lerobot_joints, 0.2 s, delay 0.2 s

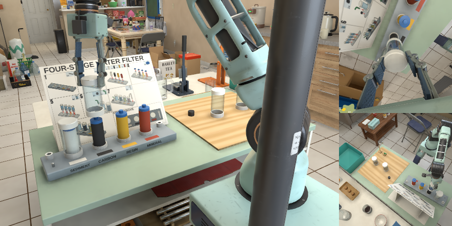R joints -33 29 -14 68 14 87 -116, 507 253 259, -10 10 -99, -71 -70 0, 54. Torso joints 346. Base. Camera -300 415 483, 81 -43 -39, -47 -88 -2
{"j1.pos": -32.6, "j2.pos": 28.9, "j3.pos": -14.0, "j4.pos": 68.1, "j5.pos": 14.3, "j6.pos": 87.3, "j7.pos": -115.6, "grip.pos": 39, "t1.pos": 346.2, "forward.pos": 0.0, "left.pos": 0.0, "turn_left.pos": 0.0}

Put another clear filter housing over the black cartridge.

{"j1.pos": -34.4, "j2.pos": 29.4, "j3.pos": -16.2, "j4.pos": 73.1, "j5.pos": 15.5, "j6.pos": 82.3, "j7.pos": -117.2, "grip.pos": 33, "t1.pos": 346.1, "forward.pos": 0.0, "left.pos": 0.0, "turn_left.pos": 0.0}
